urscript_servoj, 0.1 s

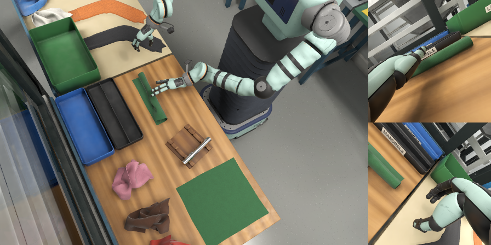R joints 60 52 -64 93 61 -73 82, 575 -202 906, 0 -1 -100, 100 0 0, 46, tips 13 10 104, 17 69 105, 4 69 105. L joints 50 15 -74 68 -6 -61 132, 569 -23 791, 45 -28 -85, -89 -14 -43, 25, tips 47 -87 63, 22 -120 81, 3 -129 86. Torso joints 292. Base. Camera 900 562 1938, -27 -31 -91, -87 49 8
servoj([1.0487, 0.9072, -1.1136, 1.6274, 1.0649, -1.2756, 1.4367]) # right
rq_move(109) # right
set_thumb([0.013, 0.010, 0.104]) # right
set_index([0.017, 0.069, 0.105]) # right
set_middle([0.004, 0.069, 0.105]) # right
servoj([0.8731, 0.2601, -1.2962, 1.1807, -0.1121, -1.0576, 2.3090]) # left
rq_move(176) # left
set_thumb([0.047, -0.087, 0.063]) # left
set_index([0.022, -0.120, 0.081]) # left
set_middle([0.003, -0.129, 0.086]) # left
set_torso([0.292])
set_base([0.000, 0.000, 0.0000])

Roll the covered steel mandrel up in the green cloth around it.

servoj([0.8727, 0.2603, -1.2959, 1.1825, -0.1115, -1.0588, 2.3080]) # left
rq_move(177) # left
set_thumb([0.046, -0.087, 0.063]) # left
set_index([0.023, -0.120, 0.082]) # left
set_middle([0.003, -0.128, 0.087]) # left
set_base([0.000, 0.000, -0.0004])
